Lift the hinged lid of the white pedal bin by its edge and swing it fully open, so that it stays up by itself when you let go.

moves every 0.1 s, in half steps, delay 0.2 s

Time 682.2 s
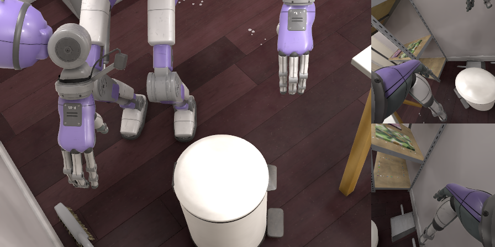C557 R432699363500600500488500401096t515488623i521606624m504606625r487607622e365626400 L527702410500600500513500599096t515512623i521394624m504394625r487393622e533667506

hold
Lt507496501i500497499m500499500
Lt537474501i501491496m500491499r500496499
Lt558443487i503475486m500478495r499487495
Lt552417467i505469479m500461482r497472485
Lt513410453i505469475m500464479r495469480
Lt487436462m501480487
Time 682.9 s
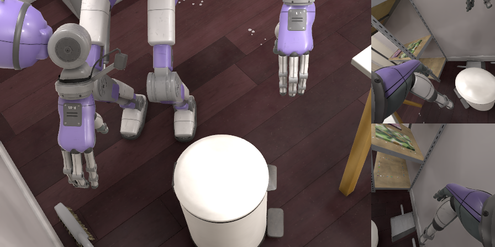C557 R432699363500600500488500401096t515488623i521606624m504606625r487607622e365626400 L527702410500600500513500599090t549491624i522386621m504384624r487389620e533667506

Li501495495m501492493r498491492
Lt488490495i500502502m500499499
Li498522515m500511507r501505504
Lt501502502i497545514m500536515r502523513
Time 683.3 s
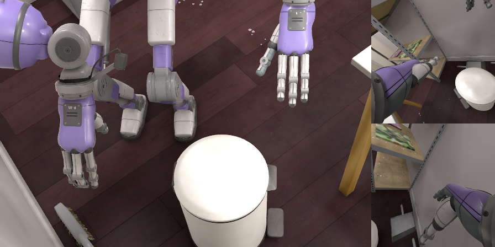C557 R432699363500600500488500401096t515488623i521606624m504606625r487607622e365626400 L527702410500600500513500599033t563402577i527356597m504351606r483358601e533667506

Lt504504503i497554504m500555509r503546512
Lt504505503i498541494m500548500r503551503
Lt503503502m500532492r502538494
Li500506496
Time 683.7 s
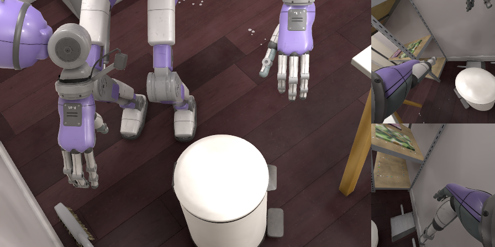C557 R432699363500600500488500401096t515488623i521606624m504606625r487607622e365626400 L527702410500600500513500599000t561401578i524400613m504384619r485382614e533667506

Lr500507497
Lr500504497
L498510493502494501500r500502498
L494526483505486504500
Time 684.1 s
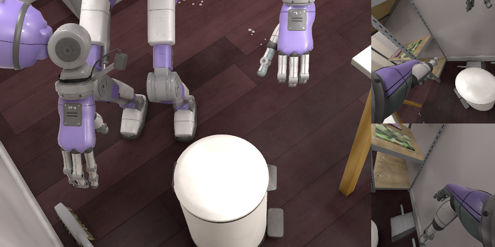C557 R432699363500600500488500401096t515488623i521606624m504606625r487607622e365626400 L527702410500600500513500599000t564404580i523419605m505416612r487419608e533667506

L490544470508478507500
L486558463511470511500
L485564460511466511500
L485568460511466511500
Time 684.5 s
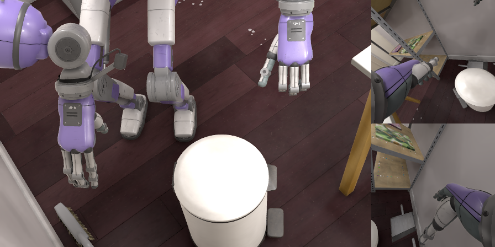C557 R432699363500600500488500401096t515488623i521606624m504606625r487607622e365626400 L526708406497600503503497600000t564404580i523419605m505416611r487421606e535669502

L486572463513464511500
L488574463513464511500
L489574466513464511500
L492574471511466511500
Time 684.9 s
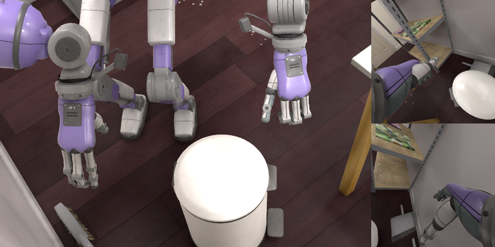C557 R432699363500600500488500401096t515488623i521606624m504606625r487607622e365626400 L522722398487599511478487597000t564404580i523419605m505416611r487421606e539673490

L493578474511464511500
L492580476511464511500
L495580479513464511500
L498580482513464511500
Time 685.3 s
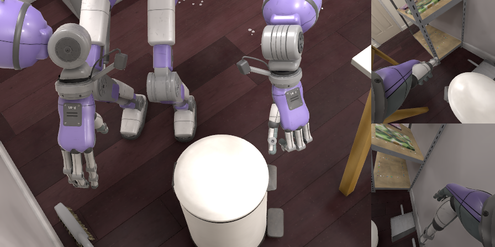C557 R432699363500600500488500401096t515488623i521606624m504606625r487607622e365626400 L520739392475596515456475586000t564404580i523419605m505416611r487421606e538680479

L499582487513464511500
L500582489511464511500
L500582494511466511500
L501580496512466509500
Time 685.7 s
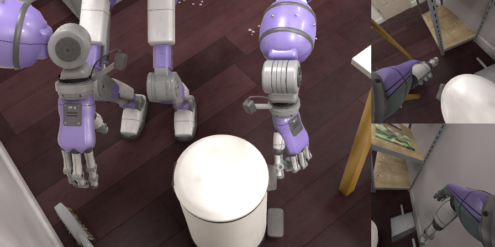C557 R432699363500600500488500401096t515488623i521606624m504606625r487607622e365626400 L519756388463591516438462569000t564404580i523419605m505416611r487421606e532690471

L501568498510470508500
L501552498509478505500
L500532500505486504500
hold
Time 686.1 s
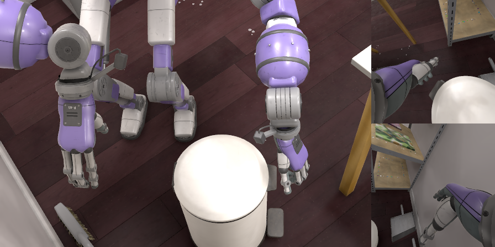C557 R432699363500600500488500401096t515488623i521606624m504606625r487607622e365626400 L519773387452587513426452548000t564404580i523419605m505416611r487421606e524699466

hold
hold
L502502501500498500500
L502512501505488504500
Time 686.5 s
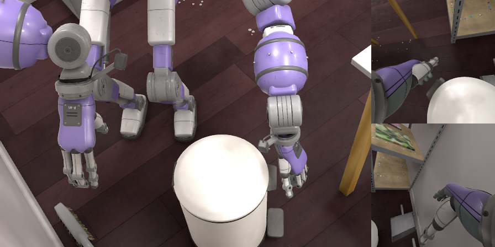C557 R432699363500600500488500401096t515488623i521606624m504606625r487607622e365626400 L519777387450586512425450542000t564404580i523419605m505416611r487421606e522701464

L504526500508476507500
L503540499510470508500
L499550502512470509500
L492554503508478507500
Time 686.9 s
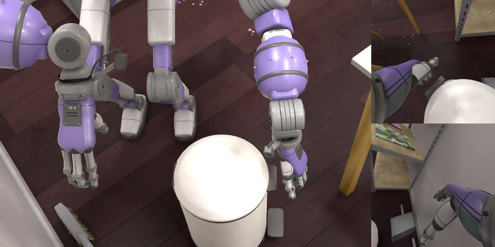C557 R432699363500600500488500401096t515488623i521606624m504606625r487607622e365626400 L519780387445583509422445531000t564404580i523419605m505416611r487421606e520702462

L486550503505486504500
L480538503
L473524503
L475508503
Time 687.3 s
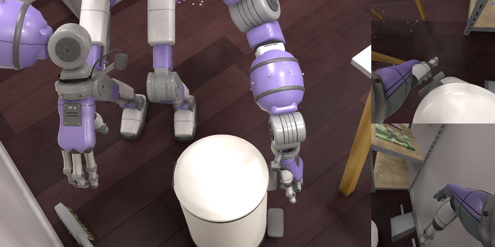C557 R432699363500600500488500401096t515488623i521606624m504606625r487607622e365626400 L517791387440580506422440516000t564404580i523419605m505416611r487421606e514706457

L477494504
L486482503
L494472500500498500500
L501458498500496506500
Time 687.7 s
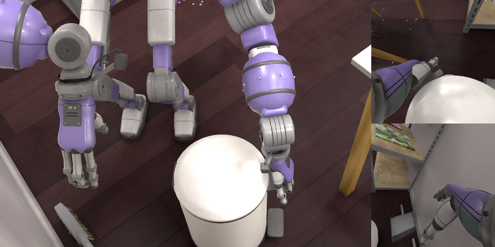C557 R432699363500600500488500401096t515488623i521606624m504606625r487607622e365626400 L512792388440580505421440516000t564404580i523419605m505416611r487421606e511707458

L501446498501496513500
L498426499501496520500i500501500
L494410500500494522500e531480518
L485402499501494524500e530480518
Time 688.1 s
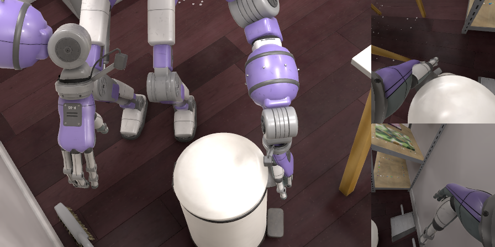C557 R432699363500600500488500401096t515488623i521606624m504606625r487607622e365626400 L511782387435576504425436514000t564404580i523419605m505416611r487421606e514706460

L478398500501492524500i500502499e524484516
L470400499501492524500
L461400500501494524500r500501500
L453406499501494524500
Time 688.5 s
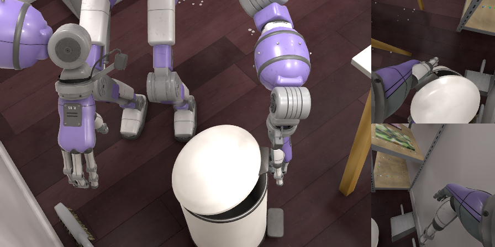C557 R432699363500600500488500401096t515488623i521606624m504606625r487607622e365626400 L507761387424565500436424509000t564404580i523419605m505416611r487421606e520702465

L446410501500494523500
L435414501500494522500
L428420503500496522500i500499500r501502499e499500497
L421428504501496520500e505496498
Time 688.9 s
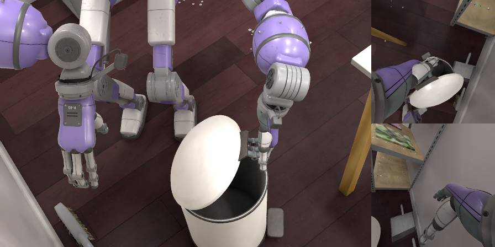C557 R432699363500600500488500401096t515488623i521606624m504606625r487607622e365626400 L496741387414551496449415507000t564404580i523420605m505416611r486421606e520702466

L415436508502496518500e510492497
L409448508502496518500e503496497
L407456509501496515500e488508493
L403466512501496515500
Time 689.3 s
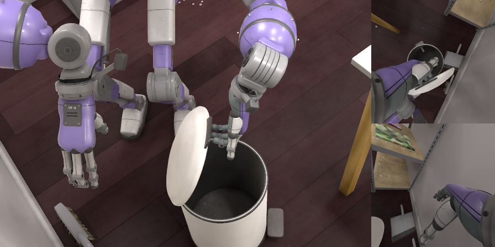C557 R432699363500600500488500401096t515488623i521606624m504606625r487607622e365626400 L478725389408540494460408504000t564404580i523419605m505416611r487422605e521701466

L405474513501496513500
L419484510501498509500r499501500
L433492508500498506500r499500501
L448498506
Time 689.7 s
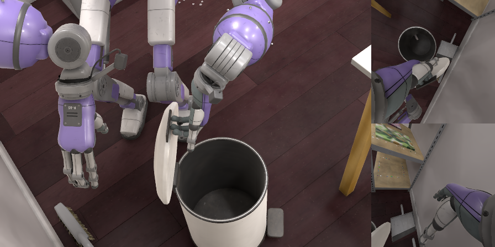C557 R432699363500600500488500401096t515488623i521606624m504606625r487607622e365626400 L458718391405530491469405503000t564404580i523419605m505416611r487423605e516705465

L469500503499500504500r500499500
L484500502
hold
L500500500
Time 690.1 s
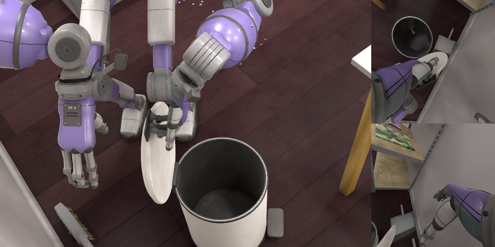C557 R432699363500600500488500401096t515488623i521606624m504606625r487607622e365626400 L448718392404528490472404503000t564404580i523419605m505416611r487422606e511708463

hold
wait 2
L520496497
L543488495
L564482495
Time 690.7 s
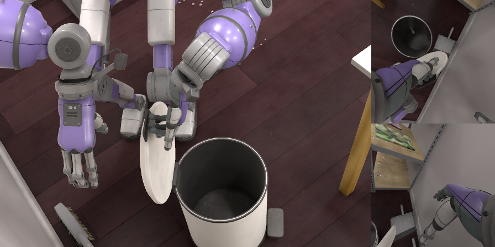C557 R432699363500600500488500401096t515488623i521606624m504606625r487607622e365626400 L448717392404527490472404503000t564404580i523419605m505416611r487422605e511708463

L576476493
L578474491e552464503
L576474493e555460502
L560476493e538470502
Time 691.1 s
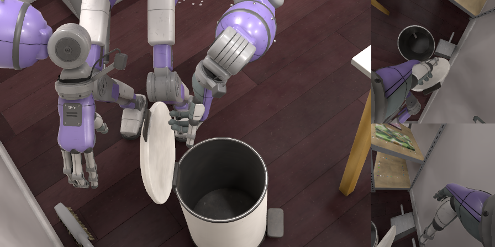C557 R432699363500600500488500401096t515488623i521606624m504606625r487607622e365626400 L463713391404528490472404503000t564404580i523419605m505416611r487422605e517704464

L543482495
L522492498
hold
hold
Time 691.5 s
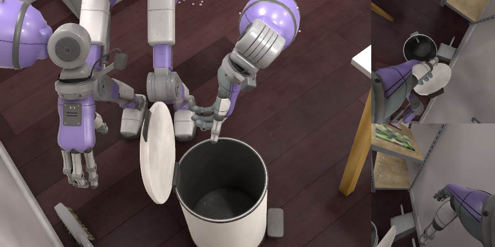C557 R432699363500600500488500401096t515488623i521606624m504606625r487607622e365626400 L474709389404528490472404503000t564404580i523419605m505416611r487422605e525698465

hold
hold
hold
hold
